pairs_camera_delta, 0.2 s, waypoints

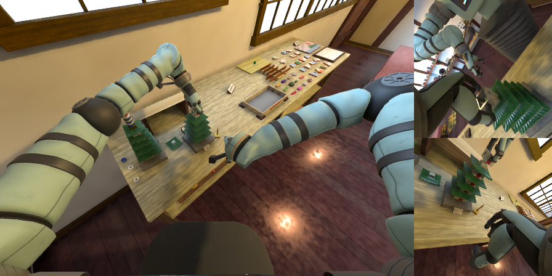R 79 58 545, 0 60 80, 0 -80 60, 28, tips 13 11 91, 13 67 92, 5 37 62. L -44 -110 568, 14 48 86, -66 -61 44, 17, tips 14 -19 91, 14 -58 92, 5 -38 53. Base. Head 0 46. Camera 596, 0 -60 -80

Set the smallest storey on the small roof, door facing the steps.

R: position x=+0 y=+0 z=+0 thumb thumb_x=+0 thumb_y=+0 thumb_z=+0 index index_x=+0 index_y=-1 index_z=+0 middle middle_x=+0 middle_y=+0 middle_z=+0 | L: position x=+0 y=+3 z=+5 rotation rx=+0.0 ry=+0.2 rz=+0.2 grip=-16 thumb thumb_x=-1 thumb_y=-2 thumb_z=-1 index index_x=+1 index_y=+6 index_z=-2 middle middle_x=+0 middle_y=+0 middle_z=+0 | base forward=+0 left=+0 turn_left=+0.0
